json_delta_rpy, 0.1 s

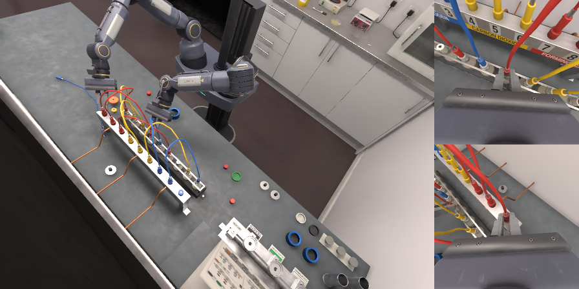R 682 -55 172, 46 55 -70, 77 -64 -1, 12. L 581 129 112, 65 22 -73, 31 -95 -2, 11. Base. Camera 902 613 956, -49 -24 -84, -67 72 18

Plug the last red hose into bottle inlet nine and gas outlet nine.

{"right": {"position": {"x": 0.0, "y": -0.8, "z": 0.2}, "rotation": {"roll": -0.2, "pitch": 0.2, "yaw": 0.0}, "grip": 0.29}, "left": {"position": {"x": 0.0, "y": -0.1, "z": 0.0}, "rotation": {"roll": 0.5, "pitch": -0.2, "yaw": 0.0}, "grip": 0.29}}
